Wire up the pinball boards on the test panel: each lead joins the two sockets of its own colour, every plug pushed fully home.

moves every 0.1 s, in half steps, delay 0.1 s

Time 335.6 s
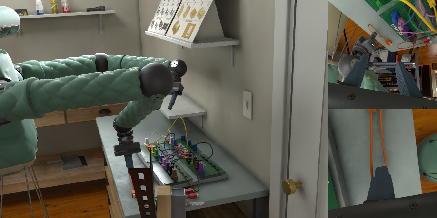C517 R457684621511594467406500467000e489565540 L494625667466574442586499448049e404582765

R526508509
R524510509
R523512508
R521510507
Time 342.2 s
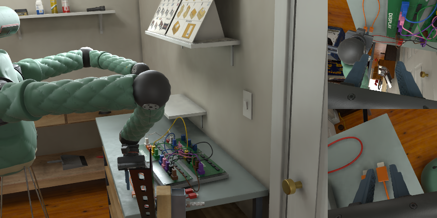C517 R462685585506580440401500490027e487568520 L474626654511573433599499516049e380576781

R500506500e501536492
R498508499e502534490
R499506497e501526492
R497508497e501522498
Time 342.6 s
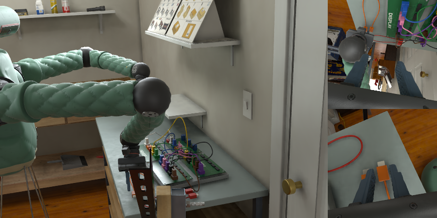C517 R462687585506580440401500490027e487572517 L474626654511573433599499516049e380575781

R498506499
R498506499
R498506499
R498508499
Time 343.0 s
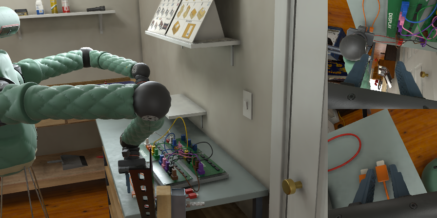C517 R462689585506580440401500490027e487575517 L474626654511573433599499516049e380576781

R498506499
hold
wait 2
R498500499
R498500499500500500473
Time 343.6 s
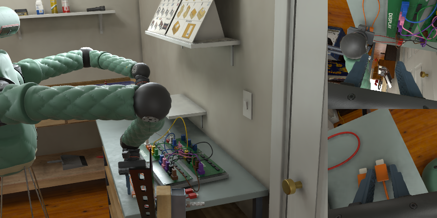C517 R462690586506580440401500490027e487576517 L474626654511573433599499516049e380576781

R499500497
hold
hold
hold
